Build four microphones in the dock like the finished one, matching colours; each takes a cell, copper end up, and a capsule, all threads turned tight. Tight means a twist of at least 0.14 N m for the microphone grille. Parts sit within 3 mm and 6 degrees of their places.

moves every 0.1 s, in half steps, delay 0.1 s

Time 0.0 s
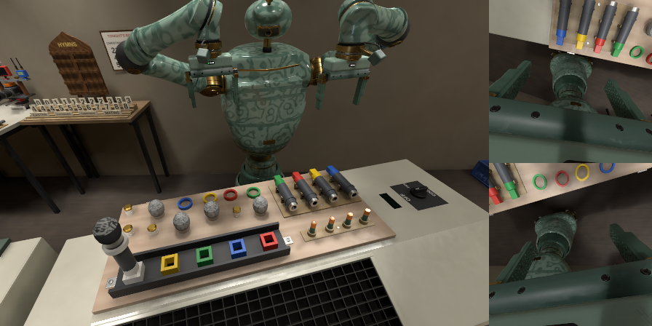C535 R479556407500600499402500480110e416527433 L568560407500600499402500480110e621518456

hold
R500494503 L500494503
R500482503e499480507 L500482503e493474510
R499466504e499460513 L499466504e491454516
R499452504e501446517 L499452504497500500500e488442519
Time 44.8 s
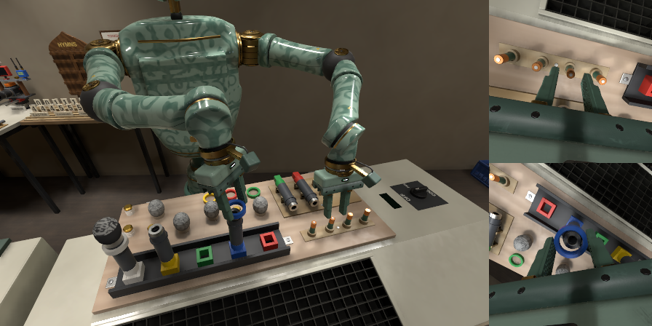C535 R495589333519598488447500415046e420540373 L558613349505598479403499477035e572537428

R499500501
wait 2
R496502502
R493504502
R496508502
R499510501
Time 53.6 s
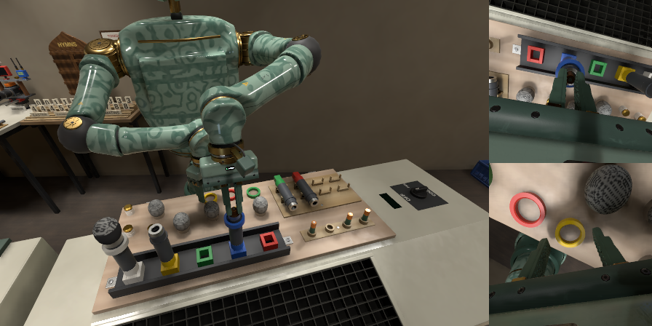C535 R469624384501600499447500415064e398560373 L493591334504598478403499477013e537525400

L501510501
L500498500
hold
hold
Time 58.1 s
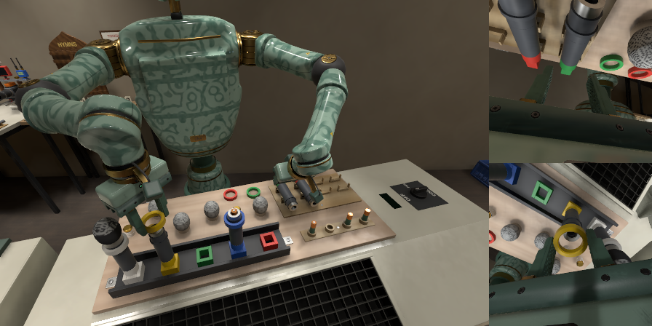C535 R453589324501600499447500415045e393538367 L530613385485580558403499476051e560539415

R499508501 L499508501
L499502501
hold
R500500503
hold
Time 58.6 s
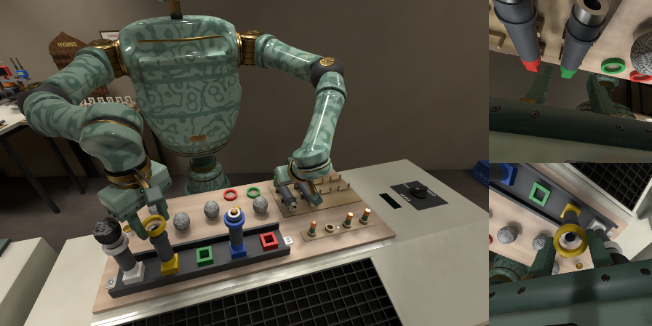C535 R452590324501600499447500415045e393539367 L530614385485580559403499476051e560540415

hold
R500502500
R499504501
R500506503
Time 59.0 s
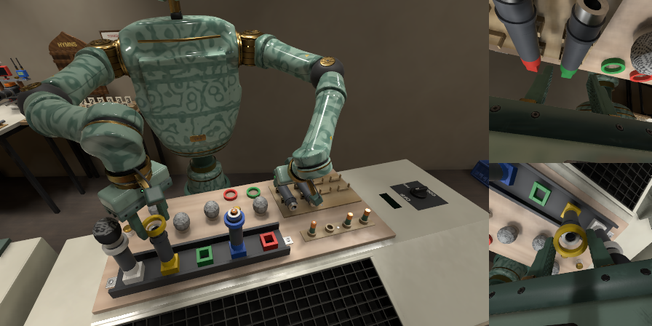C535 R452591324501600499447500415045e393539367 L530614385485580559403499476051e560540415

R499508501
R500510500
R500512500
R500512503
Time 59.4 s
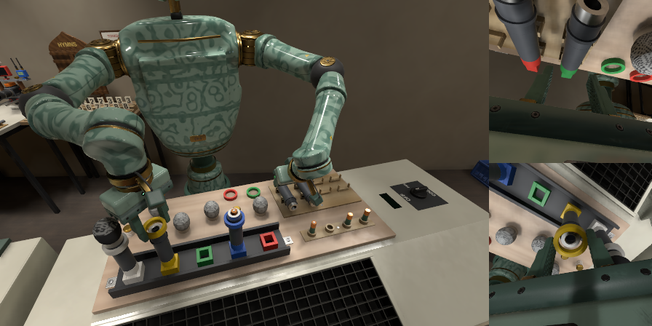C535 R452593324501600499447500415045e393540367 L530614385485580559403499476051e560540415

R500512503
R499510501
R500510500
R500510500
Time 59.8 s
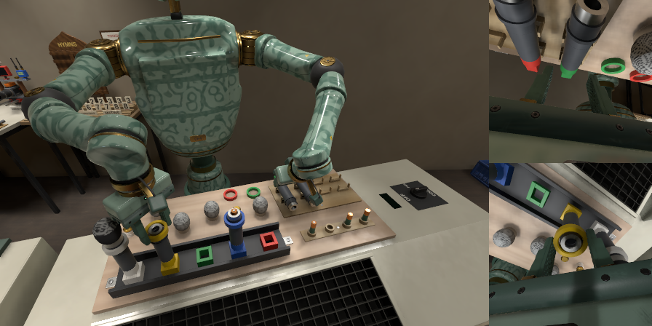C535 R452595324501600499447500415045e393542367 L530614385485580559403499476051e560540415

R499510501
R499510501
R499510501
R501510501
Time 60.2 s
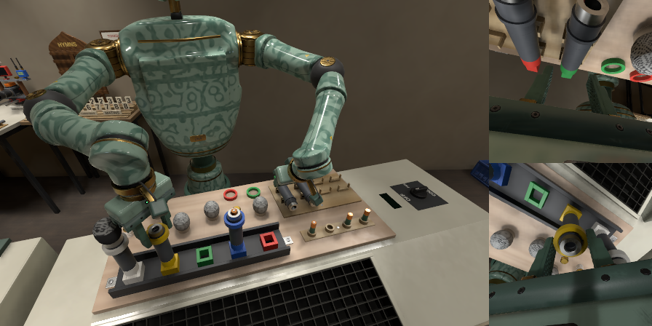C535 R452598324501600499447500415045e393543368 L530614385485580559403499476051e560540415

R501506501
R500498500
hold
hold
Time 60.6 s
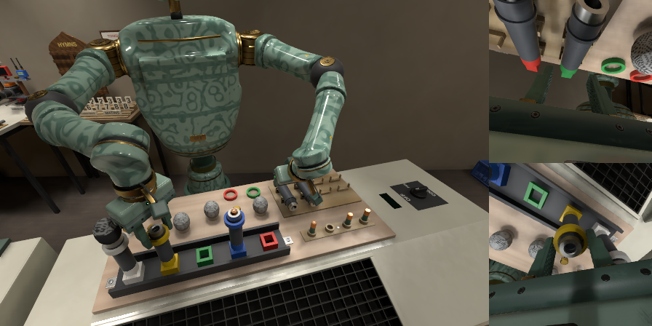C535 R452598324501600499447500415045e393543368 L530614385485580559403499476051e560540415

R500500503
hold
hold
R499500501500500500519 L500510503
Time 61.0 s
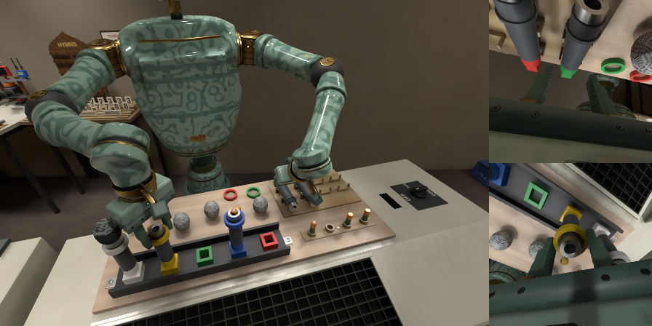C535 R452598324501600499447500415045e393543368 L530614385485580559403499476051e560540415

L500522503
L500538503
R501498501 L500546503
L500542503
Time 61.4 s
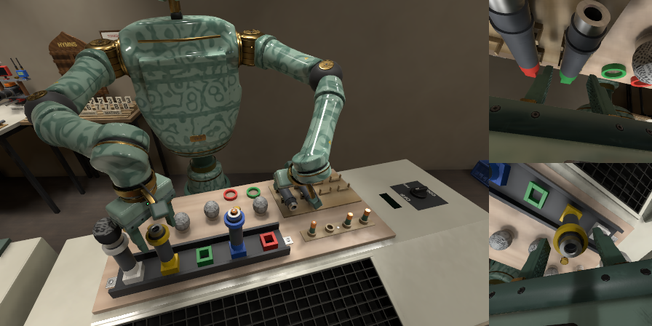C535 R452598324501600499447500415064e393543368 L530620385485579559403499476051e558545414

L499528501
L499514499
L499506501
hold
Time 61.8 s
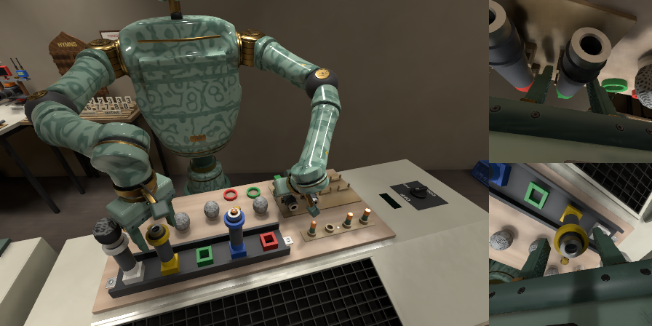C535 R452598324501600499447500415064e393543368 L530625385485579559403499476051e556548414

hold
hold
L500498500500500500460
L500498500500500500460
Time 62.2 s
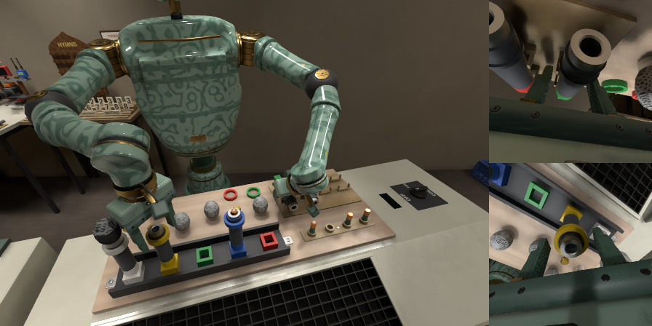C535 R452598324501600499447500415064e393543368 L530626385485580559403499476034e557548414

L500500500500502500466
hold
L500500500500500500500
hold
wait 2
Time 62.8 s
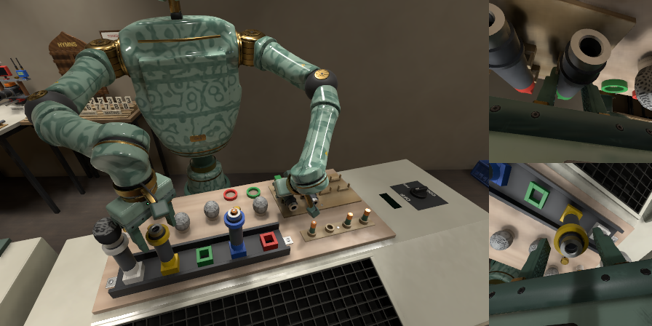C535 R452598324501600499447500415064e393543368 L530626385485579559403499477032e556548414

hold
R500488500 L499486501
R500474500 L499468501
R497450503499502499500 L501440499493500499500
R495436509497504497500 L498420496484500496500
R483464536496506496500 L484418491476500494500
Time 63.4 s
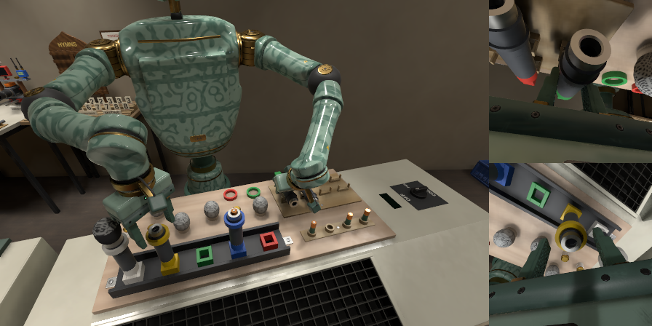C535 R452589325502600498446499416064e391538367 L530615385486583554403499477032e562540417

R468508565495508493500 L470434486469500493500
R460536580495510493500 L454460480466500493500
R458542581494512492500 L444478476466500493500
R461548578494512492500 L439488475466500493500
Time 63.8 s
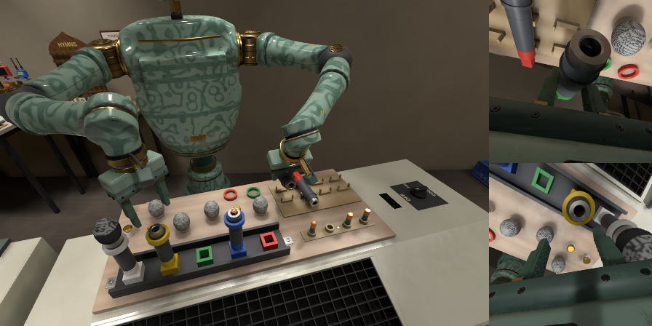C535 R445593339507599492440498420064e373542369 L521605381492594533403500477032e565532420

R460552574495512490489 L438488473463500493500
R459564554494514489500 L439488472463500493500
R459576533491516486492 L441486470464500492500
R464578513490516488500 L440486465464500492500
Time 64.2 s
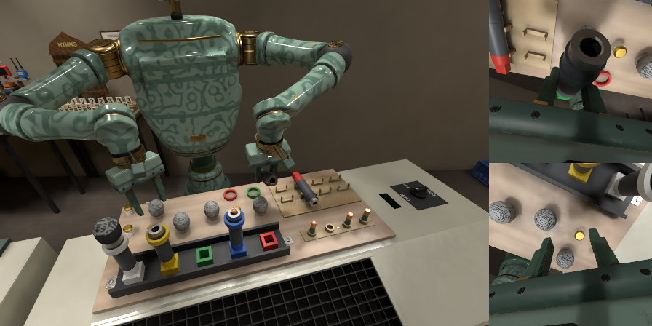C535 R438605350513598487433499426045e358550376 L510603376497599509403499477032e563530417

R472570501491514489500 L443486459464500492500
R483552498495508493500 L444484452463500493500
R492532500 L448484447463500493500
R499516501 L448484442464500492500
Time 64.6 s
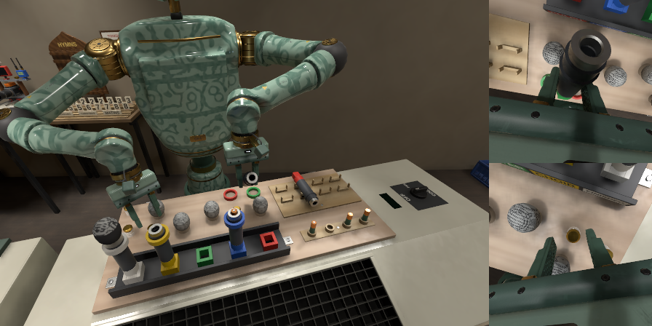C535 R432618350518596481427500432045e353557381 L498600366503599483403499477032e555529410

L449484437463500490500
L451482431463500490500
L453482427463500490500
L453482424464500492500
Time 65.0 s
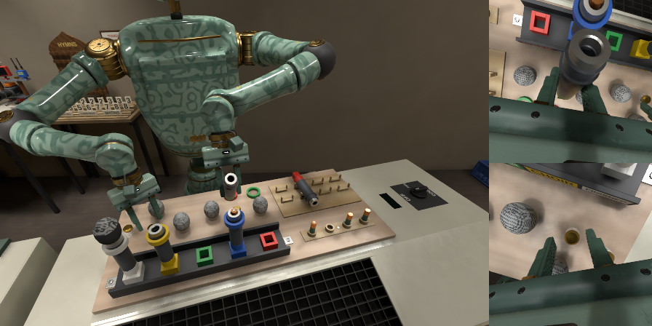C535 R432619350518596481427500432045e353557381 L487597352509590458403499477032e544529403

R500500500 L452482422463500490500
L455484421463500490500
L458492427463502490500
L468520443464502492500
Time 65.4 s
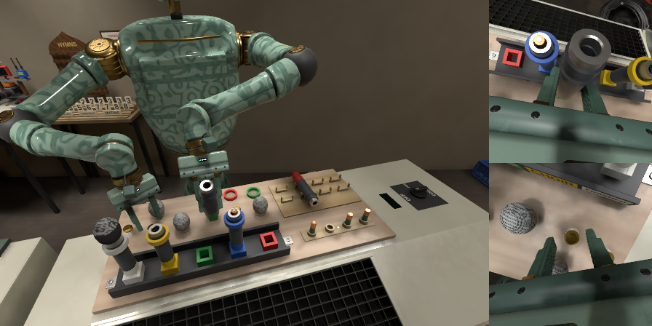C535 R432620350518596481427500432045e353558381 L476594336514575436403499477032e531533397

L478544459469500493500
L490546478480500495500
L498532493490500496500
L504518501
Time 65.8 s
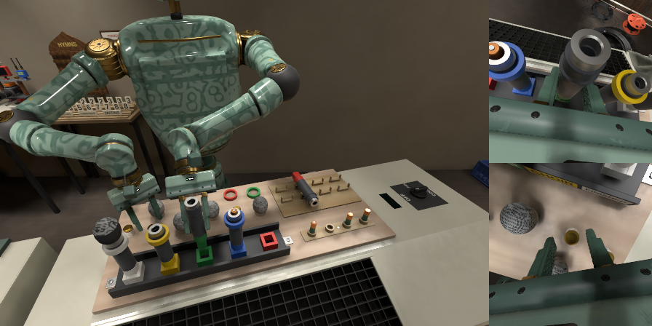C535 R432620350518596481427500432045e353558381 L472601328517562423402499478032e524542397

L504508501499500499500
L503502500
hold
hold
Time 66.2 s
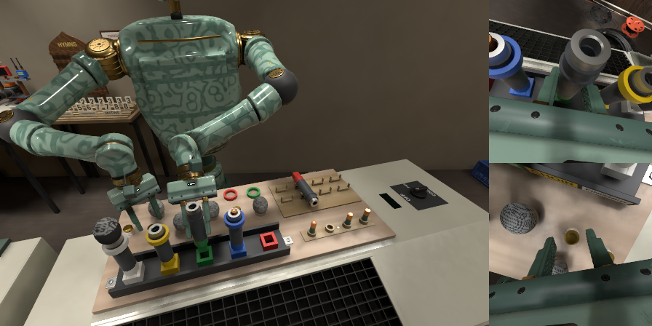C535 R432620350518596481427500432045e353558381 L472603328517561422402500478032e524543397

hold
L500500500
L503504497e500496500
L501508496499502501500e499498499
L500508494
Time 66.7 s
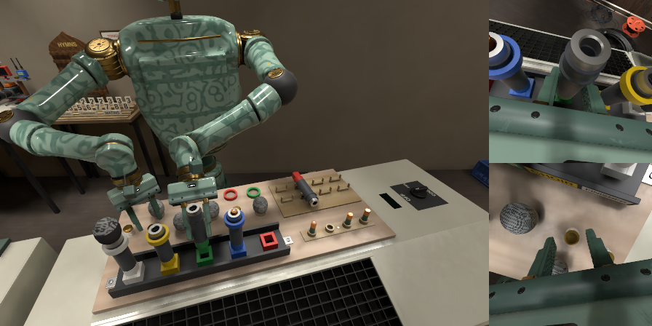C535 R432620350518596481427500432045e353558381 L473605327517560422402499479032e524543397

L501506496500502500500
L501508499
L500510500
L499510501
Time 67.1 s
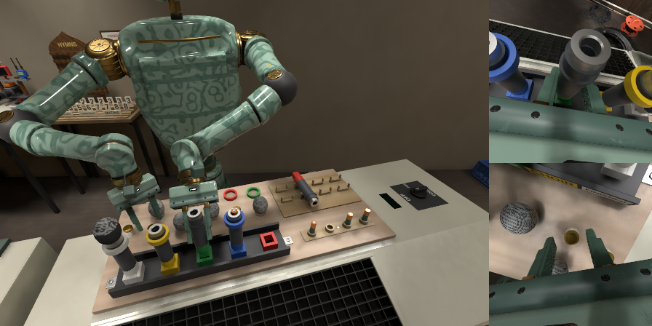C535 R432619350518596481427500432045e353558381 L473607326516561422402499479032e523544397

L500510503
L500510503
L500510503
L499510501
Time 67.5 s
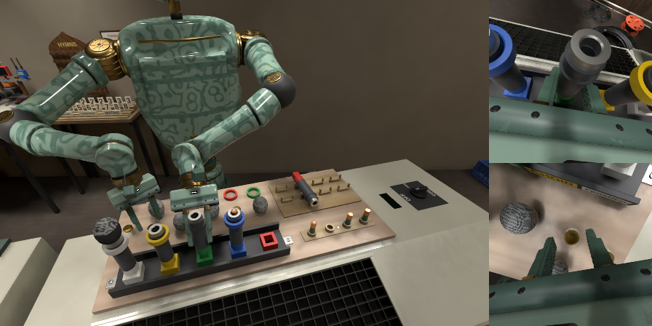C535 R432620350518596481427500432045e353558381 L473609326516560422402499479032e523546397

L499510501
L501508501
L501510501
L500510503
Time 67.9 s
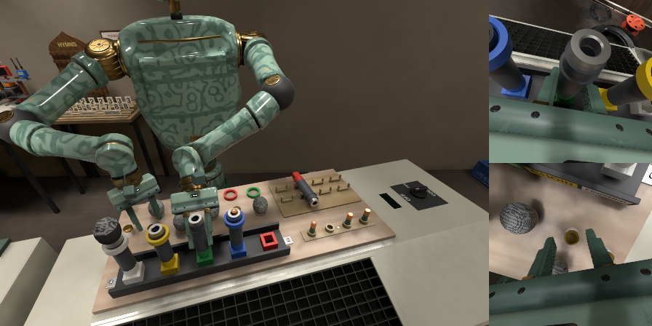C535 R432620350518596481427500432045e353558381 L473612326516560422402499479032e523547397

L500510503
hold
L499498501500500500500
hold
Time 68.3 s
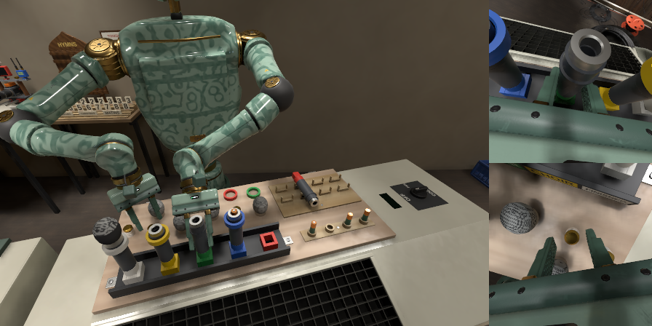C535 R432620350518596481427500432045e353558381 L473612326516560422402499479032e522548398

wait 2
L501498501
hold
R500500500 L501498501500500500517
R500508500
R500516500
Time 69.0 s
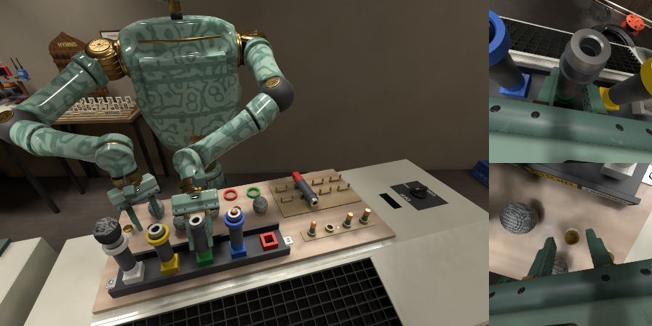C535 R432620350518596481427500432045e353558381 L473612326516560422402499480032e522548398

R500528500
R500536500
R499530501
R499518501
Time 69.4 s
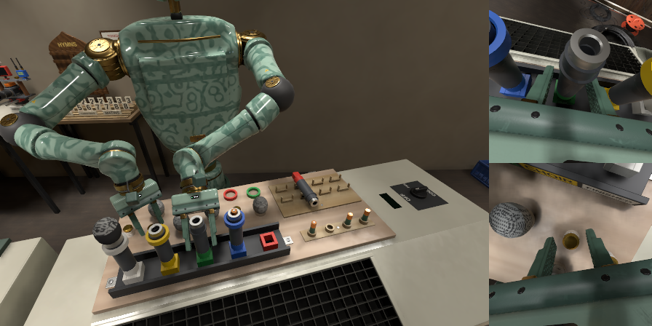C535 R432626350518596481427500432045e354561382 L473612326516560422402499480049e522548398

R500508500
R501504501
hold
hold
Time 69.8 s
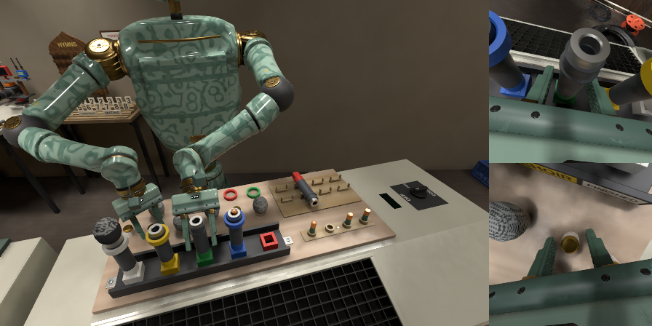C535 R432628350518596481427500432045e354562383 L473612326516560422402499480049e522548398

R499500501500500500460
R499500501500500500460
R500500500500500500469
hold
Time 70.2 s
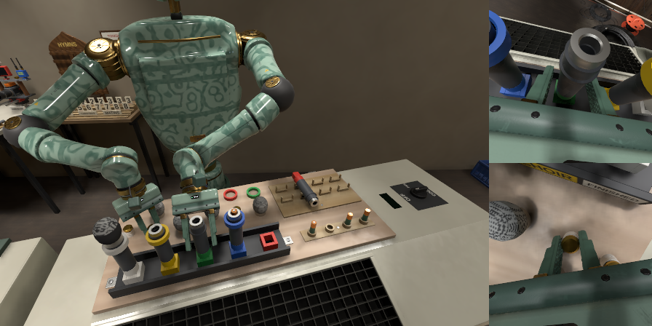C535 R432628350518596481427500432024e354562383 L473612326516560422402499480049e522548398

hold
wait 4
R499486501 L498492511
R499472501 L497482524
R500446500 L501470544504500501500
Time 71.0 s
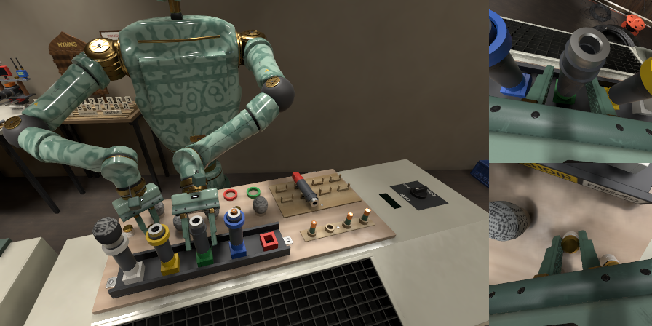C535 R432626350518596481427500432024e354561382 L472611328516560422402499480049e524547398

R503424500 L511464562509500502500
R515410498 L543474566520498505500e564464513
R534410493 L574492562530498506500e583460522
R559426483 L590504555534498507500e591464531
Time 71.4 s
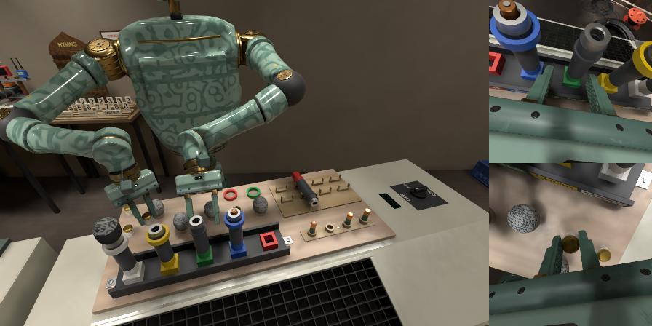C535 R434610350518596480427500432024e355552378 L478605340515568428402499479049e537541400

R580444478 L594510551536500508500e593466541
R589456476 L595508544536500508500
R592460476 L597508537537498507496
R592462476 L599508525537498507500
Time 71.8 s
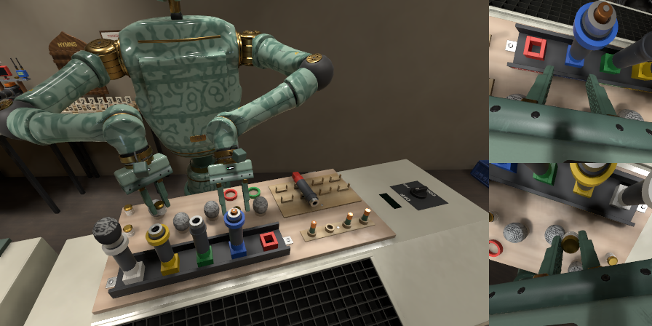C535 R451599345518597481427500432024e373548370 L498607350510584447402499479048e554535410

R591462475 L601506514537498507496
R591462475 L602504501536498508500
R592462476497500500500 L601502490534498507496
R592462476 L601502484534500507500
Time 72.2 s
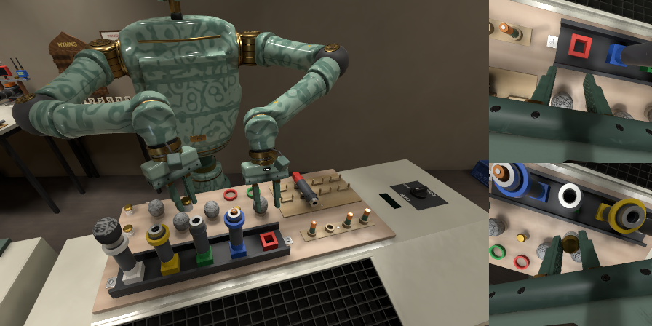C535 R470591340518597482427500432024e393542367 L519608352506596471403499477037e563532417

R589462476 L598504481531500507497
R587464476 L591506480529498507500
R577474478 L579508485526500504500
R548492486 L551514492517500502500
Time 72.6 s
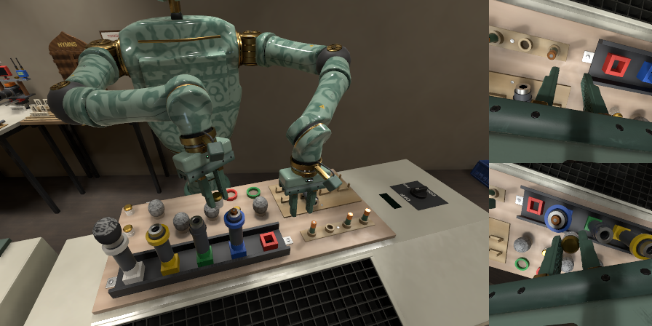C535 R489584335517597481427500432024e414537371 L539610347500600493403499477034e562535416

R520510493 L522518496507500501500
R503512497 L506514500
R500506500 L500506500
hold
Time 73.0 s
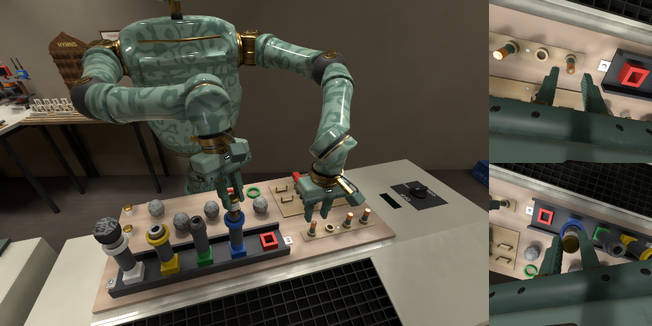C535 R494585334518596481427500432024e417538372 L544613346499600499403499477034e560537415

L500500500
hold
R499500501
hold
hold
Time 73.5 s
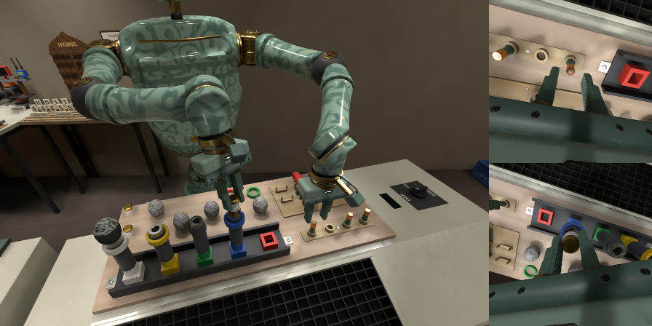C535 R494585334518596481427500432024e417538372 L544613346499600499403499477034e560537414

R500502500
R500506500501500499500
R500508500
R500510500
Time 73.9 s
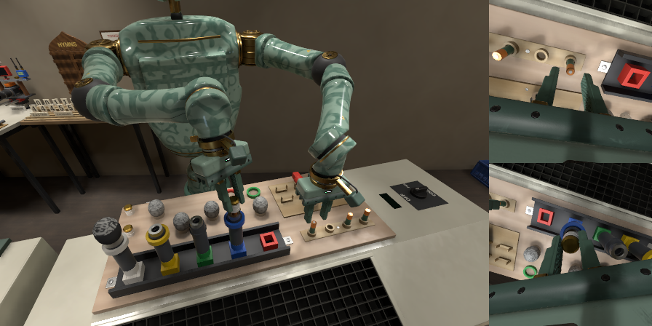C535 R494587334518597481427500432024e417539372 L544613346499600499403499477034e560537414

R499510501
R499510501
R499510501
R499510501
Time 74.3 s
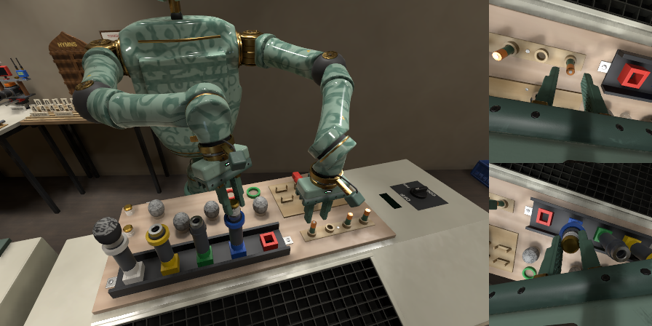C535 R494589334518596481427500432024e417540372 L544613346499600499403499477034e560537414

R499508501
R500498500
hold
hold
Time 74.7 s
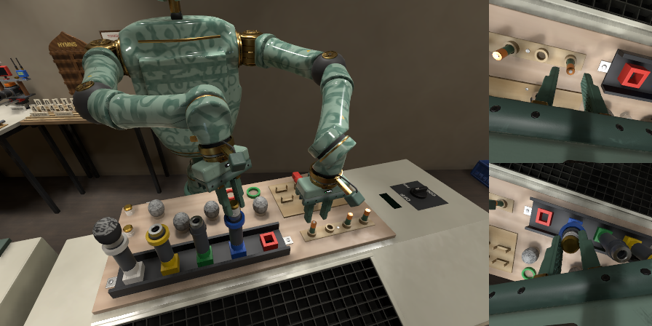C535 R494589333518596481427500432024e417540372 L544613346499600499403499477034e560537414

hold
hold
hold
R499500501500500500518 L500500500
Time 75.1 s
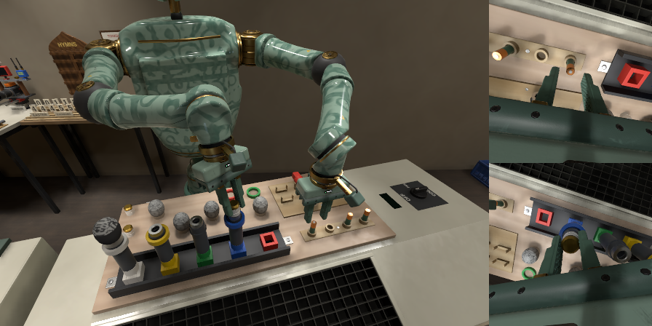C535 R494589333518596481427500432024e417540372 L544613346499600499403499477034e560537414

L499510501
L499522501
L500526503
L500522503
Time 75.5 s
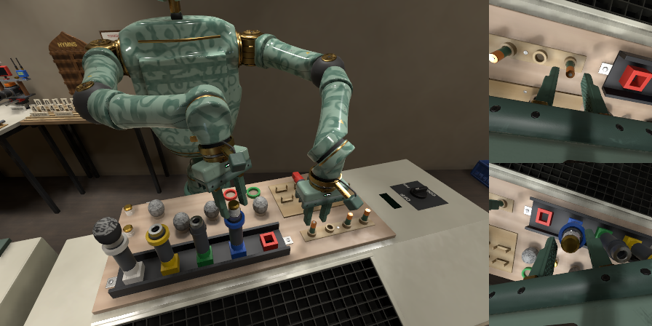C535 R494589334518597481427500432042e417540372 L544617346499600499403499477034e559539414

L499514501
L499508501
hold
hold
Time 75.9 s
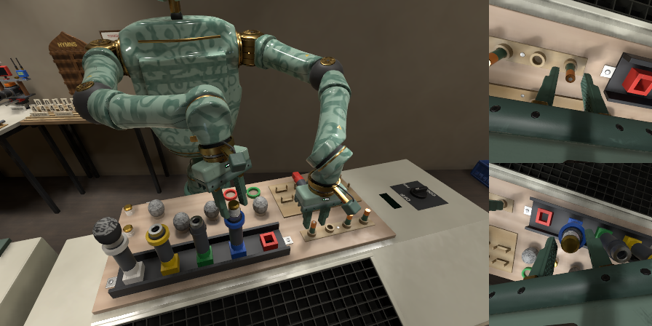C535 R494589334518597481427500432042e417540372 L544619346499600499403499477034e559541414

L500498500500500500466
hold
hold
hold
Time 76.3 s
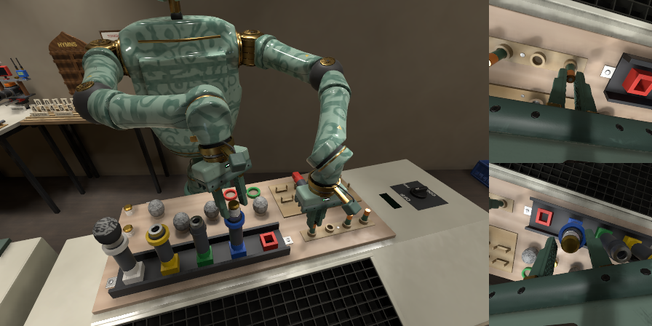C535 R494589334518597481427500432042e417540372 L544619346499600499403499477013e559541414

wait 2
R500484500
R500470503
R501454514500498500500
R502450534500494500500 L499496501
